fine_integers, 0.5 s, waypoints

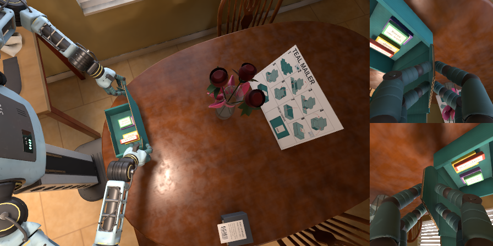R 398 -128 938, 30 37 -88, -79 61 -2, 12, tips 19 -16 132, 19 13 131, -19 14 132, -19 -13 131. L 394 166 937, 36 -32 -88, 68 73 1, 0, tips 19 9 129, 19 -6 128, -19 -9 129, -19 7 128. Base. Camera 505 -310 1825, 11 24 -96, 93 -37 1
39820,-12845,93813,-11854,23951,2820,1219,1875,-1552,13151,1857,1287,13104,-1857,1407,13163,-1857,-1341,13126,39364,16579,93747,9794,24750,-2324,0,1870,949,12888,1857,-614,12775,-1857,-863,12862,-1857,685,12805,0,0,0

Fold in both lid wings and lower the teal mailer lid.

38377,-11383,93797,-5225,25871,1294,769,1885,-1042,13029,1857,1278,13109,-1857,1196,13080,-1857,-1354,13134,38356,15206,93708,4100,26020,-922,0,1867,513,12696,1857,-162,12563,-1857,-73,12464,-1857,250,12634,-6,2,2
